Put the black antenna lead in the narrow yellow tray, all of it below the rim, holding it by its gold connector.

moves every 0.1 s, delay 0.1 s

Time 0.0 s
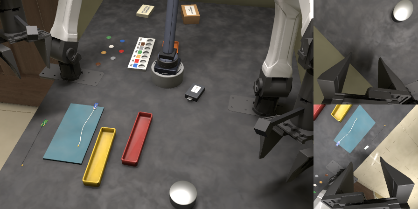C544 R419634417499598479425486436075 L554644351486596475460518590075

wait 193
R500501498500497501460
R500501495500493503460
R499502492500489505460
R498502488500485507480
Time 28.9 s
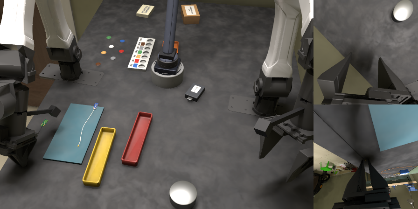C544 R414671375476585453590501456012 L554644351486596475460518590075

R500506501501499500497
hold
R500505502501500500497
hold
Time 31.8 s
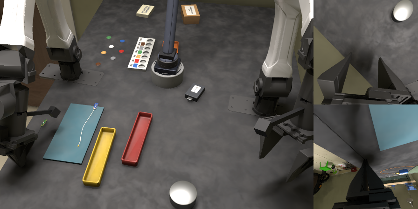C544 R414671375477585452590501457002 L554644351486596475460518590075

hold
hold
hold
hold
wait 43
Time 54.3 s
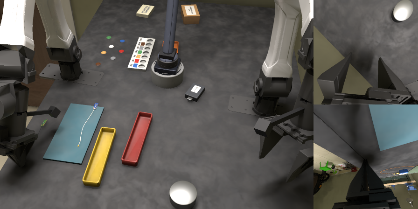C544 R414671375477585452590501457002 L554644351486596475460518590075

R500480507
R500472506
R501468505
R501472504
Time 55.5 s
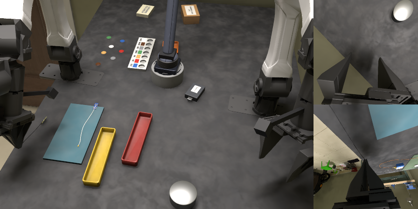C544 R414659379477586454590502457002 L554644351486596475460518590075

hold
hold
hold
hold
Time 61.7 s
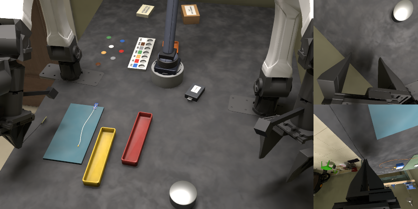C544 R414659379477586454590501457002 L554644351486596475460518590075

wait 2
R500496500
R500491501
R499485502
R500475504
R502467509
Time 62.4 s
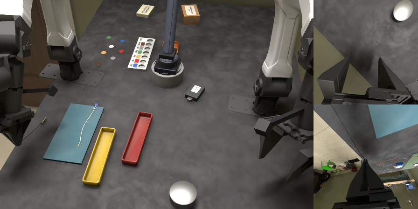C544 R414656379477586454590501457002 L554644351486596475460518590075

R505457515
R509451520499501500500
R517449522
R524451522498501500500
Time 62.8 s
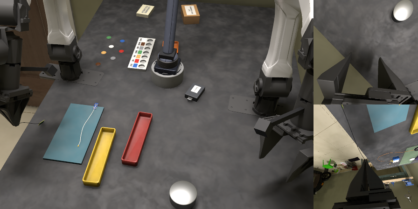C544 R416642384477585454590501457002 L554644351486596475460518590075

R533459518
R541467513
R550475505499501499500
R557481500
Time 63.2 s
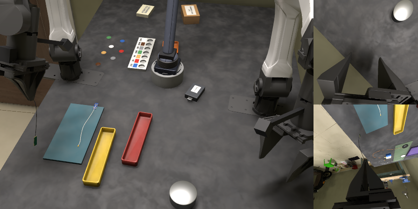C544 R428629389477585453590500456002 L554644351486596475460518590075

R561488496
R562494494499500500500
R555498494
R547500494
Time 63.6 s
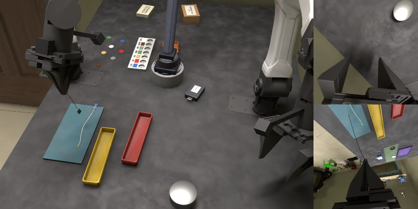C544 R448625388477584451590499456002 L554644351486596475460518590075

R535501496
R526502497
R517502498
R511502498500501500500
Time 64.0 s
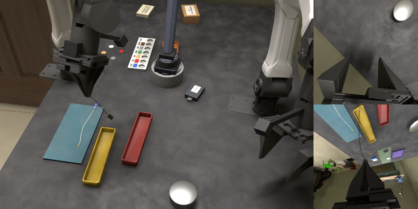C544 R460626386477584451590499456002 L554644351486596475460518590075

hold
hold
hold
hold
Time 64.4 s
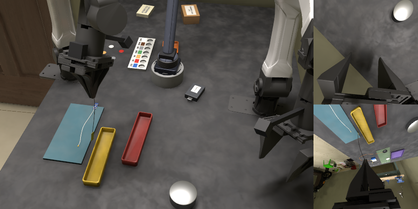C544 R462626386477584451589498455002 L554644351486596475460518590075

hold
hold
hold
hold
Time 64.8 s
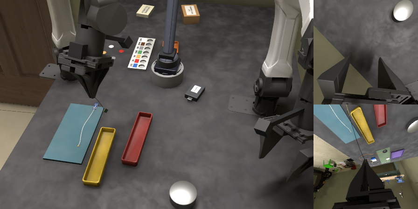C544 R462626386477584451589498455002 L554644351486596475460518590075

hold
hold
hold
hold
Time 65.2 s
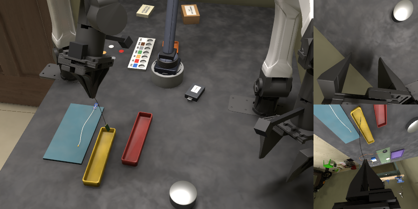C544 R462626386477584451589498455002 L554644351486596475460518590075

hold
hold
hold
hold
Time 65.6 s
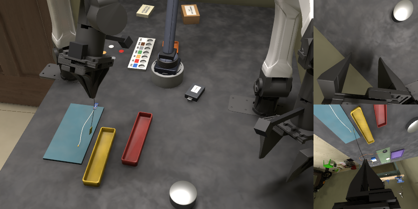C544 R462626386477584451589498455002 L554644351486596475460518590075

hold
hold
hold
hold
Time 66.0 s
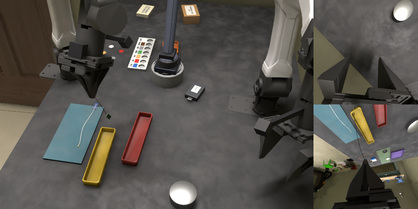C544 R462626386477584451589498455002 L554644351486596475460518590075

hold
hold
hold
hold
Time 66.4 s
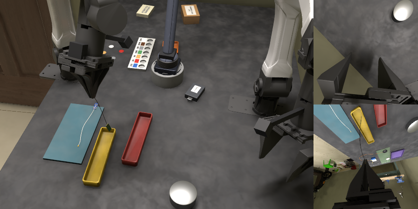C544 R462626386477584451589498455002 L554644351486596475460518590075

hold
hold
hold
hold
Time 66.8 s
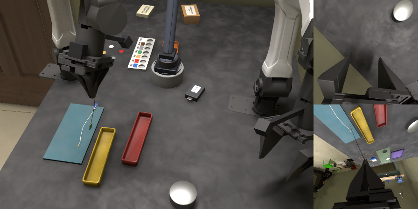C544 R462626386477584451589498455002 L554644351486596475460518590075

hold
hold
hold
hold
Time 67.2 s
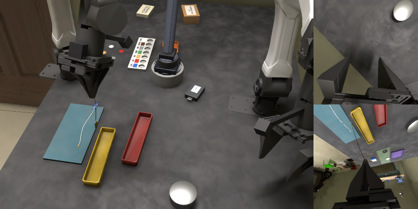C544 R462626386477584451589498455002 L554644351486596475460518590075

hold
hold
hold
hold
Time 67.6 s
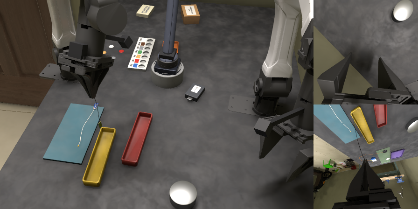C544 R462626386477584451589498455002 L554644351486596475460518590075

hold
hold
hold
hold
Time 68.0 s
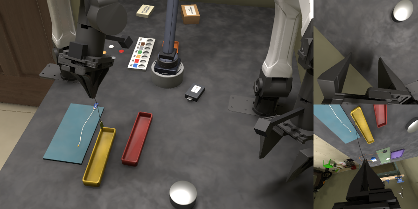C544 R462626386477584451589498455002 L554644351486596475460518590075

hold
hold
hold
hold
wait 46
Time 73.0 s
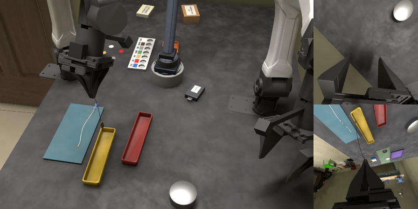C544 R462626386477584451589498455002 L554644351486596475460518590075

hold
hold
hold
hold
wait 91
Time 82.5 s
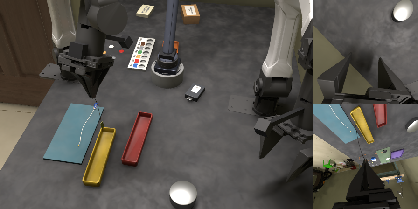C544 R462626386477584451589498455002 L554644351486596475460518590075

hold
hold
hold
hold
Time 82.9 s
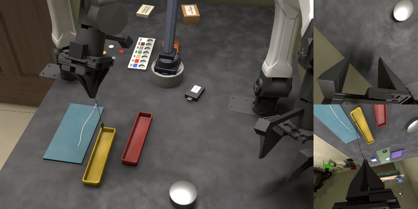C544 R462626386477584451589498455002 L554644351486596475460518590075

hold
R502505501
R503510502500500500500
R504516502
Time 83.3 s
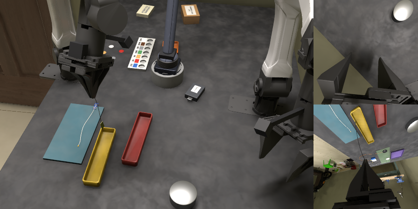C544 R462626386477584451589498455002 L554644351486596475460518590075

R504519500
R503521496
R501523491499500500500
R498525482
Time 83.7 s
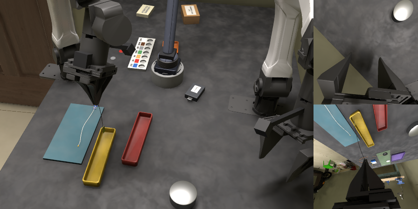C544 R463632386477584452589498455002 L554644351486596475460518590075

R495528474499500501500
R493530469
R493531469
R494532471500500501500
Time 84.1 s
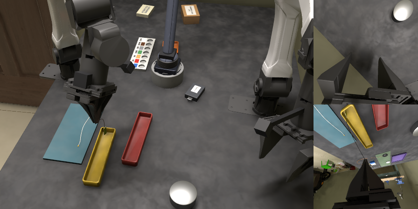C544 R462640378477583450589498455002 L554644351486596475460518590075

R494534472
R494537476499500501500
R494539480
R496538486
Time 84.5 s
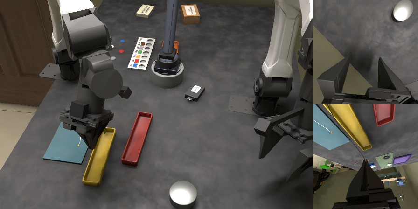C544 R460651368476583449589498455002 L554644351486596475460518590075

R498536490
R499531495500499501500
R499528498
R498524499
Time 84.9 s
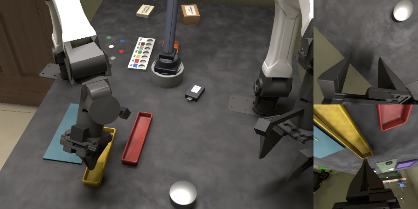C544 R460662364476582448590498455002 L554644351486596475460518590075

R499520500
R498514500
R497510500
hold
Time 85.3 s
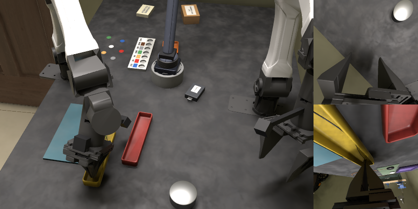C544 R459669364476582448590498456002 L554644351486596475460518590075

hold
hold
hold
hold
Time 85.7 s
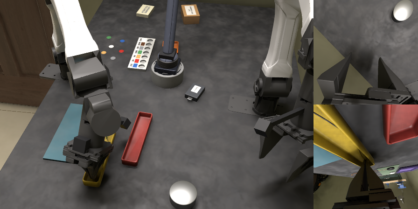C544 R459669364476582448590498456002 L554644351486596475460518590075

hold
hold
hold
hold
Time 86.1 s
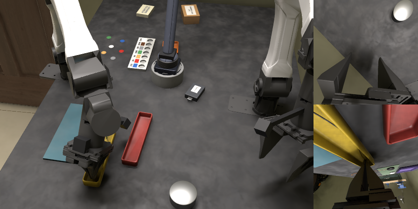C544 R459669364476582448590498456002 L554644351486596475460518590075

hold
hold
hold
hold
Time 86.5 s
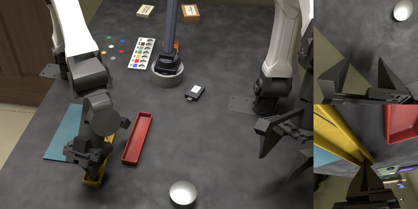C544 R459669364476582448590498456002 L554644351486596475460518590075

hold
hold
hold
hold
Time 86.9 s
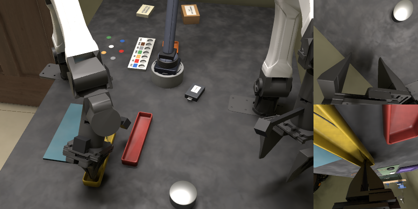C544 R459669364476582448590498456002 L554644351486596475460518590075

hold
hold
hold
hold
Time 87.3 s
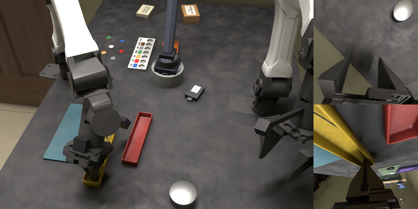C544 R459669364476582448590498456002 L554644351486596475460518590075

R499505501501500500510
R499505501501500500507
R498505502
hold
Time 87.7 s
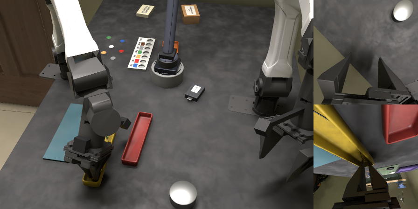C544 R460669364476582447590497456008 L554644351486596475460518590075

R498504503
R498499503
R498492503
R499481505
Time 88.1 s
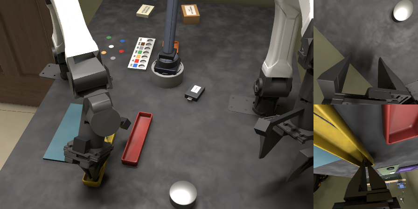C544 R459669364476582447590497456007 L554644351486596475460518590075

R500470506
R504458509
R507453512
R509457514
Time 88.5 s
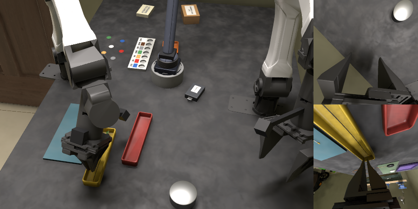C544 R459662366476583449590499456007 L554644351486596475460518590075

R507467513
R503480509
R501490505
hold
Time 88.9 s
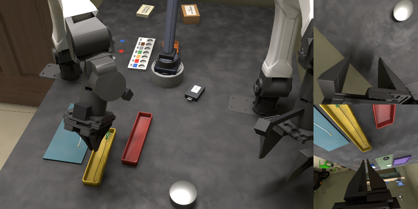C544 R462650370476582449590499456007 L554644351486596475460518590075

hold
hold
hold
hold
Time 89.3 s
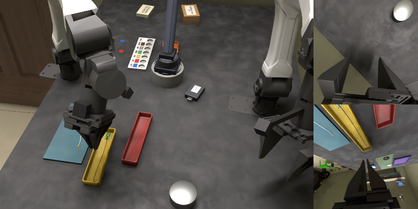C544 R462650371476583449590499456007 L554644351486596475460518590075

hold
hold
hold
hold
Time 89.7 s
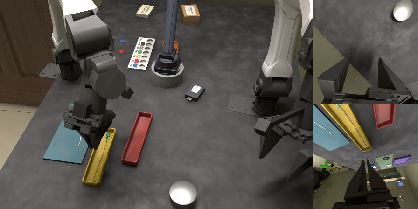C544 R462650371476583449590499456007 L554644351486596475460518590075

hold
hold
hold
hold
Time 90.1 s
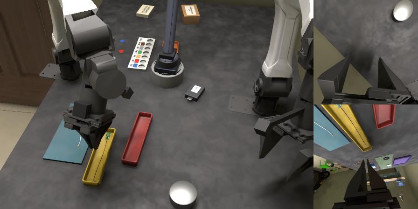C544 R462650371476583449590499456007 L554644351486596475460518590075

hold
hold
hold
hold
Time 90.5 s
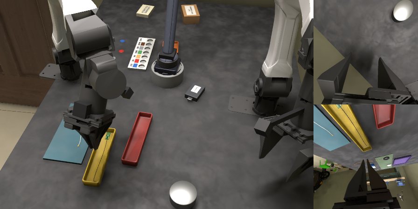C544 R462650371476583449590499456007 L554644351486596475460518590075

hold
hold
hold
hold
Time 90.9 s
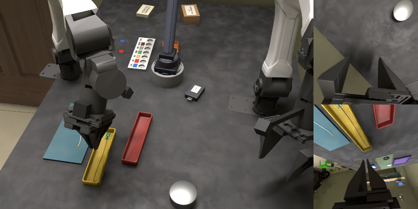C544 R462650371476583449590499456007 L554644351486596475460518590075

hold
hold
hold
hold
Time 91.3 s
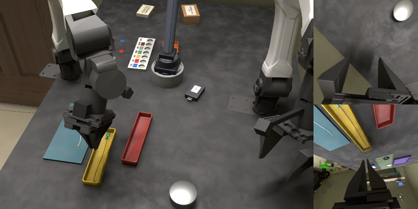C544 R462650371476583449590499456007 L554644351486596475460518590075

hold
hold
hold
hold
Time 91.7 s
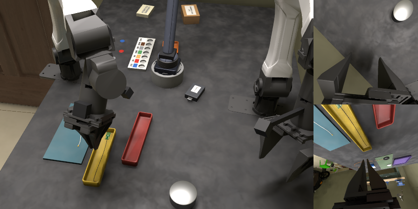C544 R462650371476583449590499456007 L554644351486596475460518590075

hold
hold
hold
hold
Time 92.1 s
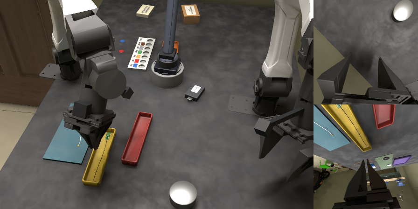C544 R462650371476583449590499456007 L554644351486596475460518590075

hold
hold
hold
hold
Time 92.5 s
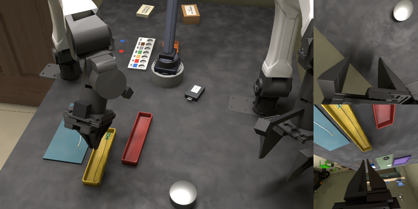C544 R462650371476583449590499456007 L554644351486596475460518590075

hold
hold
hold
hold
